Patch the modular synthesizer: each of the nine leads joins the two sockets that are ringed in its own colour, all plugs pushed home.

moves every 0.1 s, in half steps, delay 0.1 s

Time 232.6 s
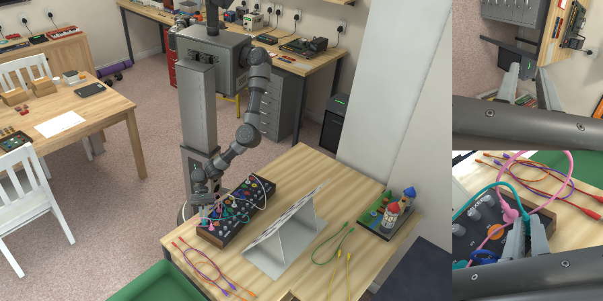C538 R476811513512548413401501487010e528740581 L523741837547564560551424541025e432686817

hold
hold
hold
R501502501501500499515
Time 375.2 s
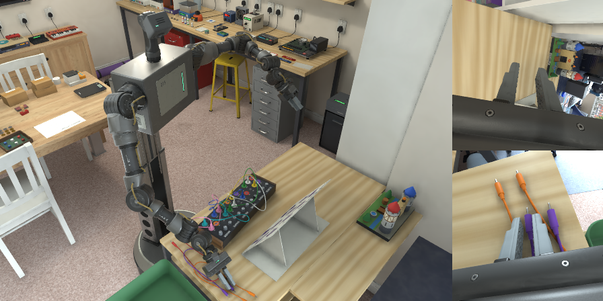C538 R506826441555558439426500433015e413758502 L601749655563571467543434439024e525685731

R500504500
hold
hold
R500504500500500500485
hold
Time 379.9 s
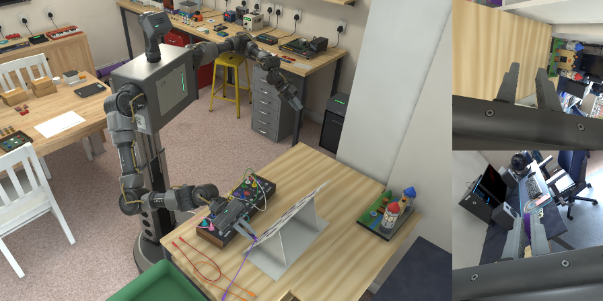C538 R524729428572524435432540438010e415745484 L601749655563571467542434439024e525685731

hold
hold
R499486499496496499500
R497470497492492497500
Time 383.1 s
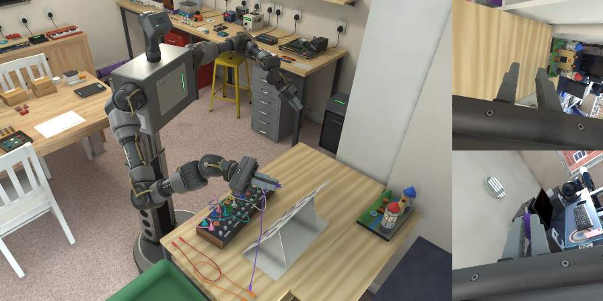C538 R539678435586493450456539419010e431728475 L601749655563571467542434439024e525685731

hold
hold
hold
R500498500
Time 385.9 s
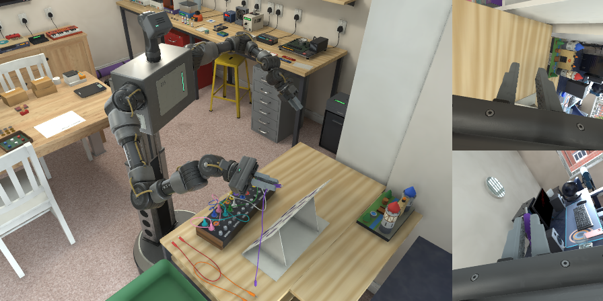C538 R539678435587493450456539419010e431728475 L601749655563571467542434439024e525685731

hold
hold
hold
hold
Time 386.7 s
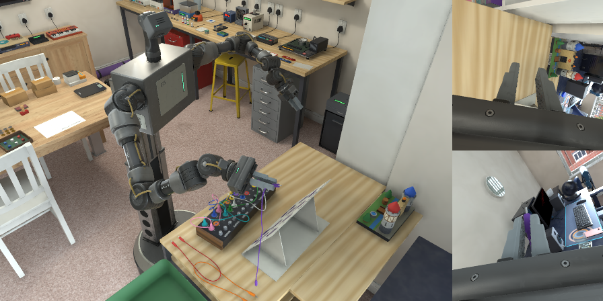C538 R537679437587494450456539419010e428729475 L601749655563571467543434439024e525685731

R479508524
R477506522
R477508522503498500500
R477508522504498499500
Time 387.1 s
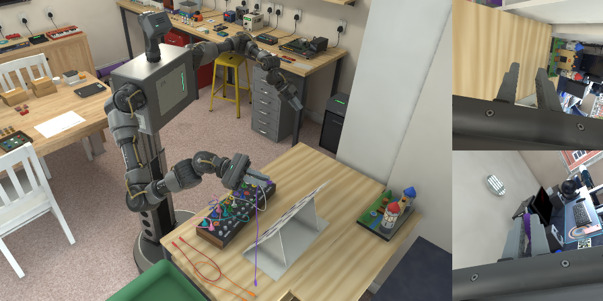C538 R533680442587494450456539419010e424732475 L601749655563571467543434439024e525685731

R477510525507494496500
R474512528513488493500e473518507
R473514530517484489500e466518505
R472514531517484489500e462516504
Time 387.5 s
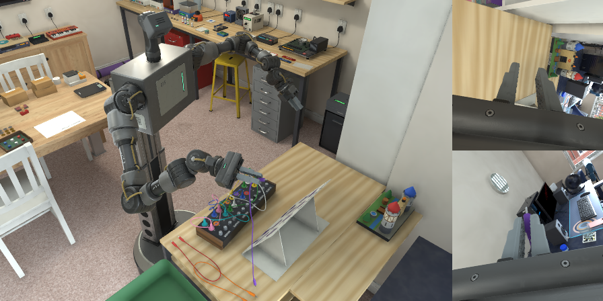C538 R527683447589494455463547420010e418735476 L601749655563571467542434439024e525685731

R470516529517484489500e459516504
R472520531517484489500
R473528532520484489500
R470532535521482487500
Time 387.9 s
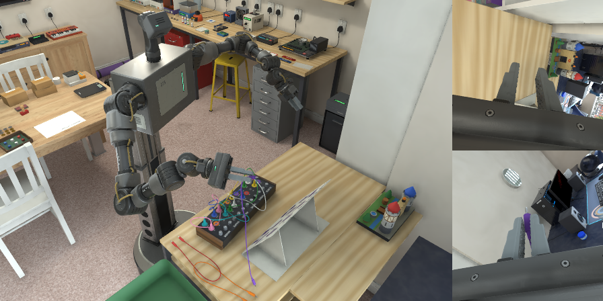C538 R521687454593492465476559423010e409740478 L601749655563571467542434439024e525685731

R467544541526480483500
R464554544530480482500
R467560544531480486500
R470566541533480490500
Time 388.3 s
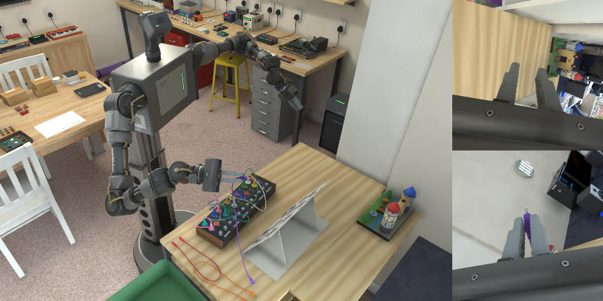C538 R514697462596487476494575435010e397748485 L601749655563571467542434439024e525685731

R474578542538476496500
R476588544544472505500
R478596549547468510500
R480600554549468510500
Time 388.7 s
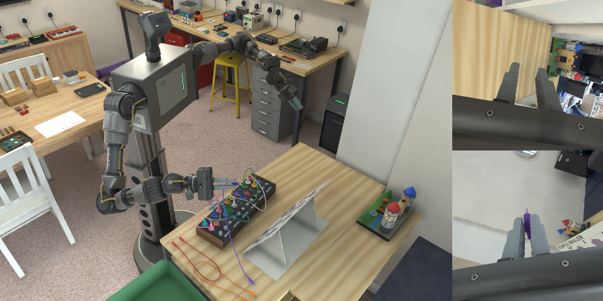C538 R509714471599491491504591459010e385750491 L601749655563571467542434439024e525685731

R487592555552480513500
R495582558555492519500e488522534
R505572559556502526500e504524535
R509564561556510529500e513522530
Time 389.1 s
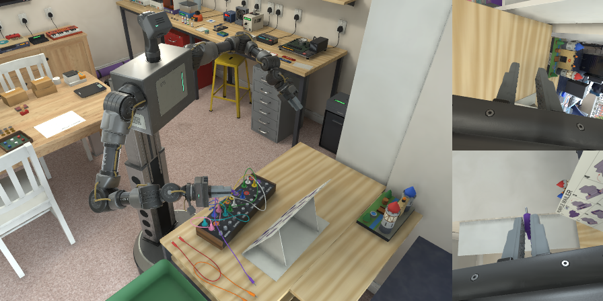C538 R507733483600503502497600498010e381754497 L601749655563571467542434439024e525685731

R512562564556514532500e521520524
R512564567558514533500
R514560565558514533500
R515560569559514532500
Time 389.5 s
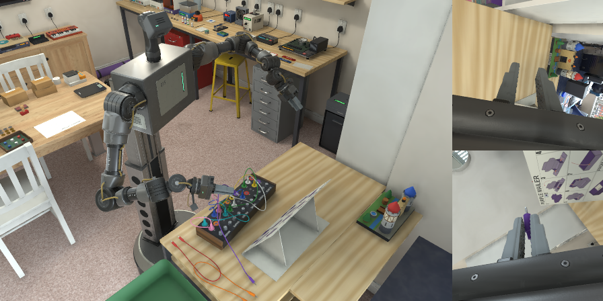C538 R509746497597526498477589539010e387758501 L601749655563571467542434439024e525685731

R514560571559514532500
R512560572559514532500
R512560575559514532500
R509556575556516532500
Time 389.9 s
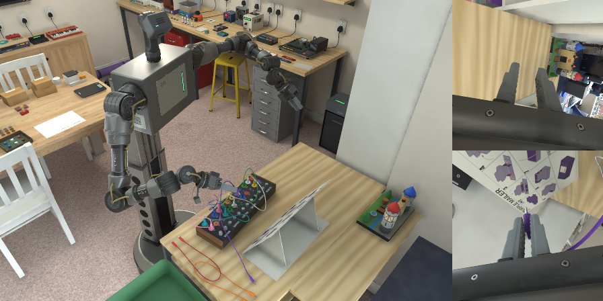C538 R512759512588547504466557574010e397759502 L601749655563571467543434439024e525685731

R507552578552522530500
R505550579544530527500
R504540569530534521500
R501530558518534516500
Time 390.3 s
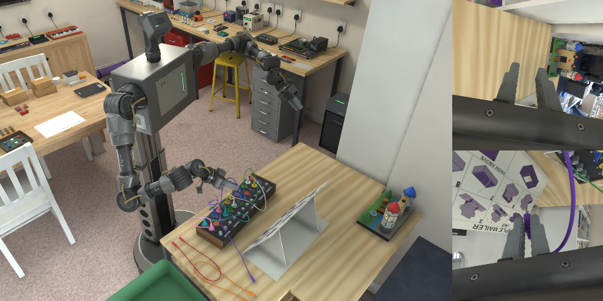C538 R514770530578562507476520595010e407762509 L601749655563571467543434438024e525685731

R500524551511532511500
R500520548508530511500e497516542
R498516544508528511500
R497516537507524510500
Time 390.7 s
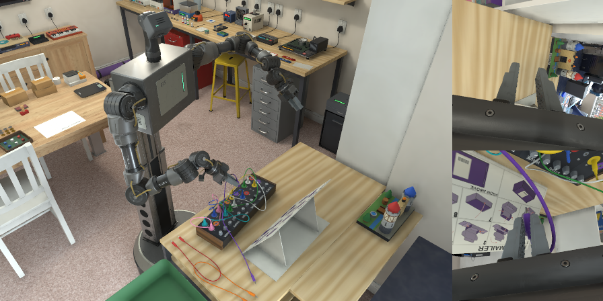C538 R514774539573568496494512599010e408765516 L601749656563571467542433439024e525685731

R496520532507522510500
R494524531507522510500
R493524541510526510500
R493526555511534514500
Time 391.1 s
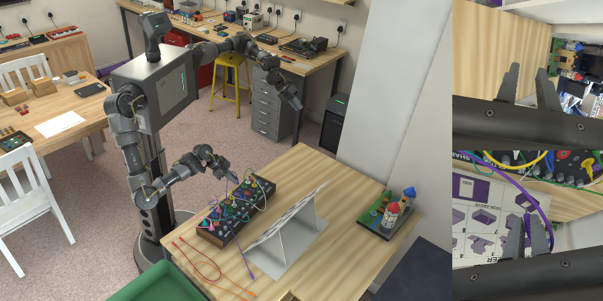C538 R513779547566574486513506599010e424754499 L601749655563571467543434438024e525685731

R491534571514540517500
R494540562510536516500
R497544542507524510500
R500554525504512504500
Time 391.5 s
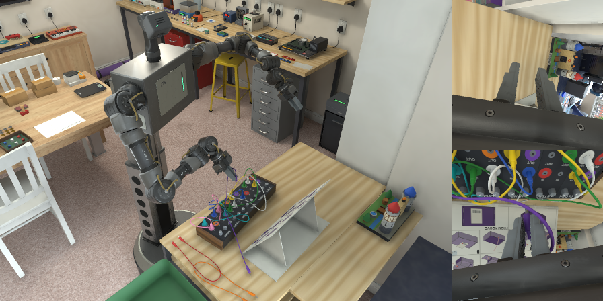C538 R512786558554581478535502594010e436755510 L601749656563571467543433439024e525685731

R500560514
R500562508
R500560508501498501500
R501546507
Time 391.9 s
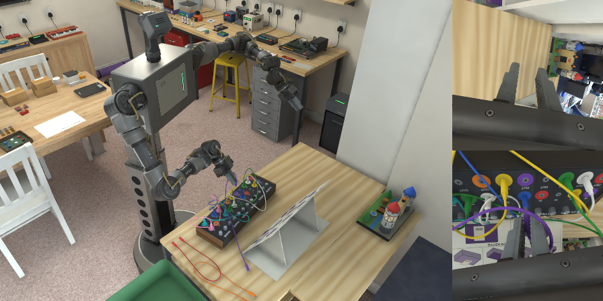C538 R512799561553582477538502592010e438754511 L601749655563571467542434438024e525685731

R500532506
R500516503
hold
hold
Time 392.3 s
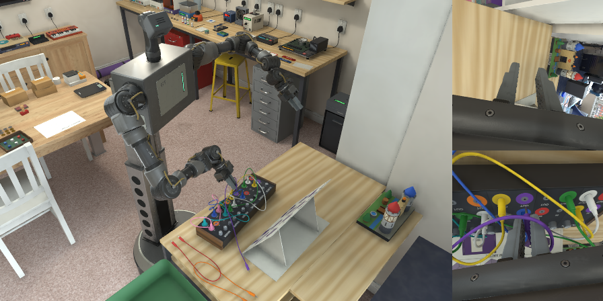C538 R512804562552582477538501593010e438754511 L601749655563571467543434439024e525685731

hold
hold
R500506500
R499514499501500501500
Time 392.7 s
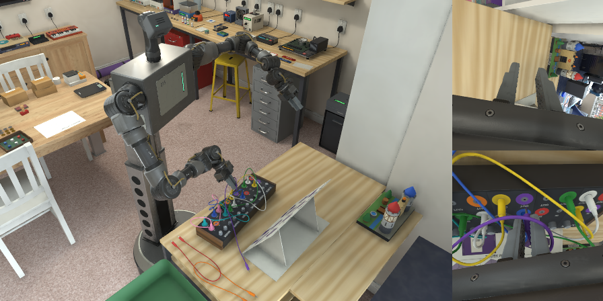C538 R512805562552582478538501593010e438754511 L601749655563571467543434439024e525685731

R499516499
R497512500
R500510500
R500510500
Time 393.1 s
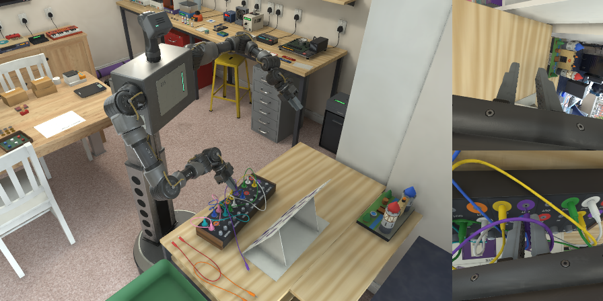C538 R512808562552583478538501593010e438755512 L601749655563571467542434439024e525685731

R500510500
R499508501
hold
hold
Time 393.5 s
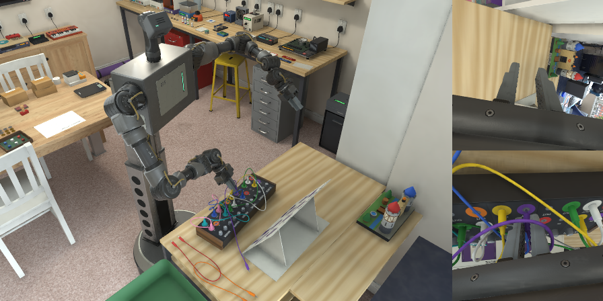C538 R512809562552582478538501593010e438754512 L601749655563571467542434439024e525685731

R500510500
R500518500
R500522500
R500522500
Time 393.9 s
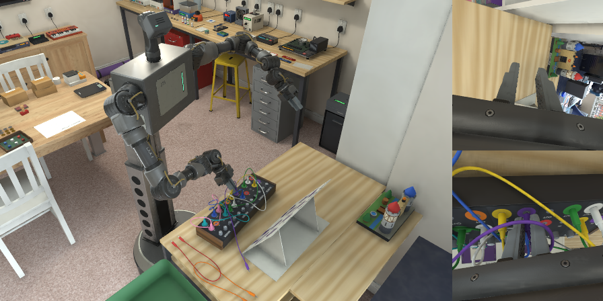C538 R512811562552582478538501592010e439754512 L601749655563571467542433439024e525685731

R500524500
R499524499
R499526499
R499522499
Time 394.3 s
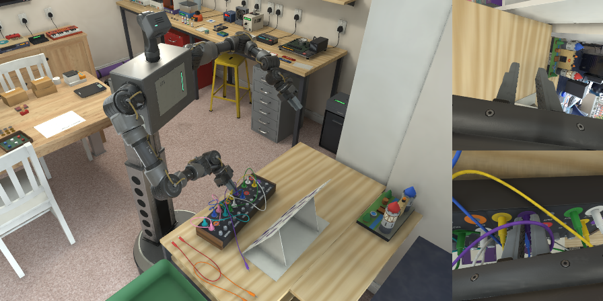C538 R512812562553581478538500592010e440753512 L600748655563570467542433439024e525685731

R499510499
R499500499
R499498499
hold
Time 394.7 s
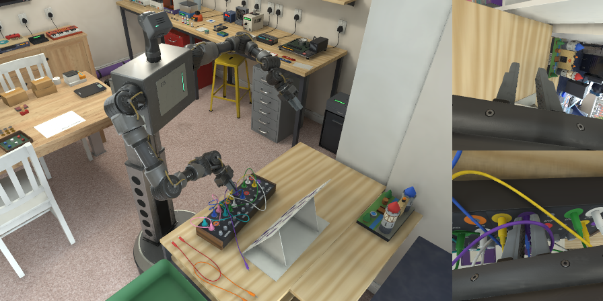C538 R512812562552583478538501593010e438755512 L601749655563571467543434439024e525685731

hold
hold
hold
R497498500500500500515
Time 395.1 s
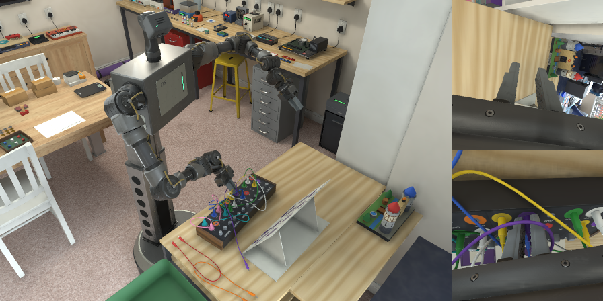C538 R512812562552583478538501593010e438755512 L601749655563571467543434439024e525685731

hold
hold
hold
hold
